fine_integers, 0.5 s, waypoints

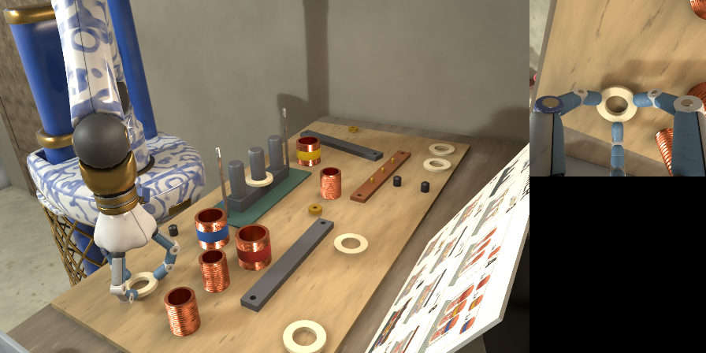R 420 -175 26, -1 0 -100, 98 17 -1, 48, tips 0 -33 137, 27 16 135, -27 15 135. Base. Camera 993 -407 498, -65 60 -46, 71 70 -9
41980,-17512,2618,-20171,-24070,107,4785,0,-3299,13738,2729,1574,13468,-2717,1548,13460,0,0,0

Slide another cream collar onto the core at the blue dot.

41275,-13567,11385,-20176,-24081,94,3280,0,-2552,13444,1730,974,12967,-1771,1062,13019,24,-10,-1
